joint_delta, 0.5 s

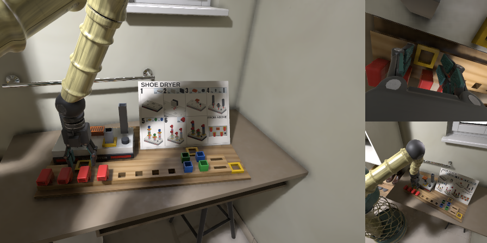R joints 118 9 30 119 -86 -30 64, 571 -37 68, 0 0 -100, 48 -88 0, 66. Torso joints 713. Camera 72 -561 633, 83 24 -51, 32 -95 6

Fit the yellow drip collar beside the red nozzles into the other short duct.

R485488490491480513525500
